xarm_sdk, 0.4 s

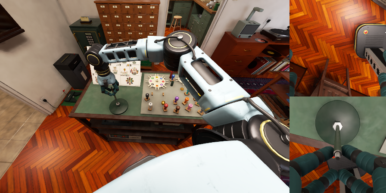R 527 -19 198, 0 0 -100, -23 -97 0, 7, tips 17 -11 130, 19 12 131, -19 7 131, -19 -7 130. L 292 451 398, 0 0 -100, 0 -100 0, 112, tips 19 66 131, 19 -66 131, -19 -66 131, -19 66 131. Base. Head -26 52. Camera 119 -30 622, 55 -27 -79, -44 -90 0
right.set_servo_cartesian([527.0, -18.6, 197.7, 179.9, 0.0, -13.2])
right.set_gripper_position(52)
right.move_thumb(17.1, -11.3, 130.1)
right.move_index(18.6, 11.8, 131.3)
right.move_middle(-18.6, 7.0, 130.6)
right.move_ring(-18.6, -7.2, 130.3)
left.set_servo_cartesian([291.9, 450.8, 398.0, -179.9, 0.3, -0.1])
left.set_gripper_position(850)
left.move_thumb(18.6, 66.1, 131.0)
left.move_index(18.6, -66.1, 131.0)
left.move_middle(-18.6, -66.1, 131.0)
left.move_ring(-18.6, 66.1, 131.0)
base.move(0.0, 0.0, 0.0)
head.move(-25.9, 52.5)

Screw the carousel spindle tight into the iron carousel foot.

right.set_servo_cartesian([528.6, -19.2, 197.5, 180.0, -0.1, -13.0])
right.set_gripper_position(200)
right.move_thumb(18.2, -20.5, 131.0)
right.move_index(18.6, 20.9, 131.0)
right.move_middle(-18.6, 19.1, 130.6)
right.move_ring(-18.6, -19.2, 131.2)
left.set_servo_cartesian([292.3, 450.5, 398.1, -179.9, 0.3, -0.1])
base.move(0.1, -0.1, 0.0)
